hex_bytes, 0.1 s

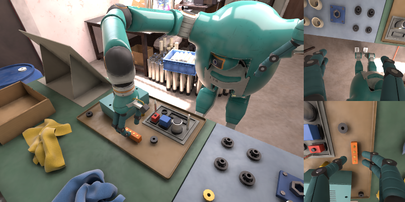R -88 414 372, 0 100 0, -60 0 -80, 36, tips 0 -27 145, 12 26 146, -12 26 146. L 342 236 352, 0 100 0, -85 0 52, 126, tips 0 75 145, 12 -74 147, -12 -74 147. Base. Camera 477, -3 64 77, 100 5 0

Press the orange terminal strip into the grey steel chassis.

80780586B800800800C968007B681A80083E80D80083380D800800800800800800000800800800800800800800800800800800800
